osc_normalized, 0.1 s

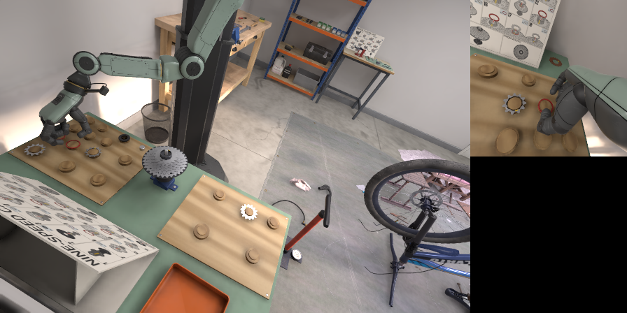R 218 -568 27, 20 8 -98, 44 -90 2, 25, tips 22 26 129, 22 87 130, 8 52 90, -13 49 80. Base. Camera 900 -448 637, -56 48 -68, 43 87 26

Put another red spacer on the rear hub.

[0.000, 0.001, -0.034, -0.009, 0.001, -0.007, 0.56, 0.000, 0.000, 0.000, 0.000, 0.000, 0.000, 0.000, 0.000, 0.000, 0.000, 0.000, 0.000, 0.000, 0.000, 0.000]
